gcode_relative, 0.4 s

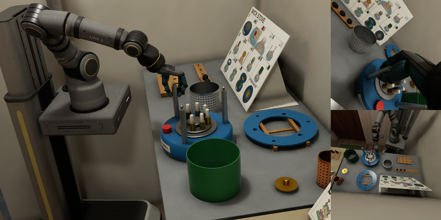R 411 -136 149, 0 0 -100, 95 30 0, 13, tips 13 24 105, 20 49 106, 6 50 106. Base. Camera 605 -1354 734, -17 87 -46, 99 13 -10

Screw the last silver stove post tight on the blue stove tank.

G91 G1 X0.4 Y-0.1 Z1.7 A0.1 B-0.2 C-19.8 S0.0
M100 (thumb) 0.5 7.4 -1.8
M100 (index) -0.5 -4.0 -1.1
M100 (middle) -0.6 -4.5 -1.8
